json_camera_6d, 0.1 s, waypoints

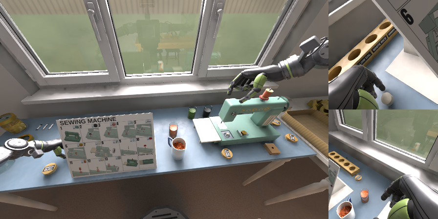R 272 -51 430, -45 79 41, -44 -60 66, 23, tips 15 21 124, 15 74 126, 6 43 74, -10 40 66, -21 39 60. L -524 243 648, 16 77 62, -34 63 -69, 24, tips 15 -20 124, 15 -74 125, 7 -43 74, -10 -40 66, -21 -39 59. Base. Camera 635, 0 -74 -68
{"right": {"position": [0.272, -0.051, 0.430], "rotation": [-0.774, -0.118, -0.622, -0.442, -0.603, 0.664], "gripper": 0.023, "thumb": [0.015, 0.021, 0.124], "index": [0.015, 0.074, 0.126], "middle": [0.006, 0.043, 0.074], "ring": [-0.010, 0.040, 0.066], "little": [-0.021, 0.039, 0.060]}, "left": {"position": [-0.524, 0.243, 0.648], "rotation": [0.924, 0.100, -0.368, -0.344, 0.634, -0.692], "gripper": 0.024, "thumb": [0.015, -0.020, 0.124], "index": [0.015, -0.074, 0.125], "middle": [0.007, -0.043, 0.074], "ring": [-0.010, -0.040, 0.066], "little": [-0.021, -0.039, 0.059]}, "base": [0.000, 0.000, 0.000]}

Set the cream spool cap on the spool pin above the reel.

{"right": {"position": [0.272, -0.051, 0.429], "rotation": [-0.774, -0.114, -0.622, -0.444, -0.603, 0.663], "gripper": 0.023, "thumb": [0.015, 0.020, 0.124], "index": [0.015, 0.074, 0.126], "middle": [0.006, 0.044, 0.074], "ring": [-0.010, 0.041, 0.065], "little": [-0.021, 0.039, 0.060]}, "left": {"position": [-0.523, 0.244, 0.647], "rotation": [0.927, 0.096, -0.362, -0.337, 0.639, -0.692], "gripper": 0.016, "thumb": [0.015, -0.025, 0.124], "index": [0.015, -0.069, 0.125], "middle": [0.007, -0.043, 0.073], "ring": [-0.010, -0.040, 0.066], "little": [-0.021, -0.039, 0.059]}, "base": [0.000, 0.000, 0.000]}
